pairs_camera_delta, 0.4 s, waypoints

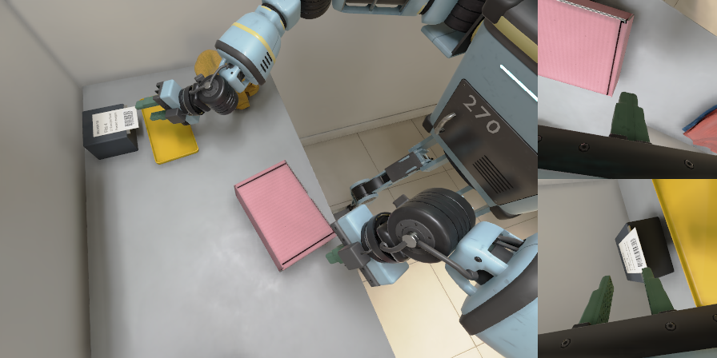R -308 -175 636, -94 7 34, 34 35 87, 38. L 123 145 467, -32 44 84, 52 82 -24, 0. Base. Camera 646, 5 -42 -91

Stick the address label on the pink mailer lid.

R: position x=-17 y=+9 z=+29 rotation rx=+2.7 ry=-4.3 rz=-1.1 | L: position x=+0 y=+0 z=+0 | base forward=+0 left=+0 turn_left=+0.0
